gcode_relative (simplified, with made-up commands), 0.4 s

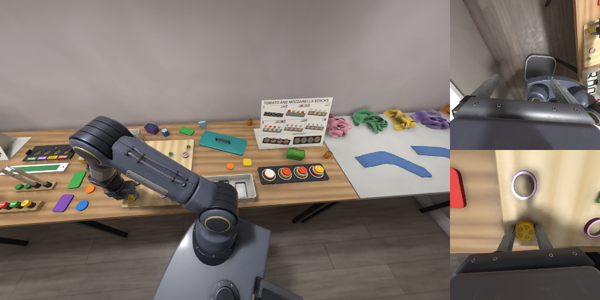R 528 -174 791, 0 0 -100, -88 -48 0, 43. L 335 271 1249, 0 0 -100, 0 -100 0, 110. Base. Head -70 52. Camera -2 -70 1523, 21 -58 -79, -94 -34 0

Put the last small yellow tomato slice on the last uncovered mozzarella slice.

T1 G91 G1 X-2.1 Y-3.0 Z19.8 A0.0 B0.2 C0.0 S42.6
